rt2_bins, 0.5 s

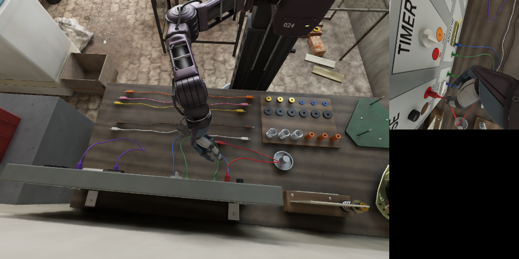R 639 -279 235, 57 71 -41, 0 -50 -86, 11, tips 13 23 104, 13 56 105, 5 36 62, -8 34 56, -18 33 50. Base. Camera 752 -312 739, -36 -6 -93, -9 100 -3

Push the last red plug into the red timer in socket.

0 128 128 151 128 128 128 222 128 128 128 128 127 128 128 128 128 128 128 128 128 128 128 128 128 128
